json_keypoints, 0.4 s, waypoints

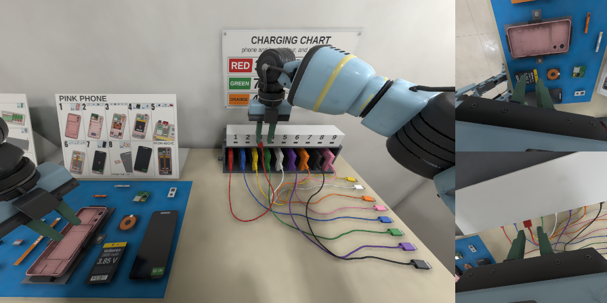R 629 -116 161, -1 0 -100, -3 -100 0, 25. L 364 320 127, 0 0 -100, 94 -34 0, 21. Base. Head 0 37. Camera 217 1 425, 80 0 -61, 0 -100 0
{"right": {"points": [630.3, -115.1, 281.0, 629.7, -93.2, 160.9, 628.5, -137.9, 161.1]}, "left": {"points": [364.7, 320.3, 246.5, 383.3, 313.4, 126.5, 345.0, 327.3, 126.6]}, "base": [0.0, 0.0, 0.000], "head": [0.000, 0.651]}

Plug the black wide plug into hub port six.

{"right": {"points": [555.0, -200.5, 284.7, 563.8, -180.6, 164.6, 544.2, -220.8, 164.9]}, "left": {"points": [364.3, 319.8, 246.5, 382.9, 312.9, 126.4, 344.6, 326.8, 126.6]}, "base": [-0.1, 0.0, 0.000]}
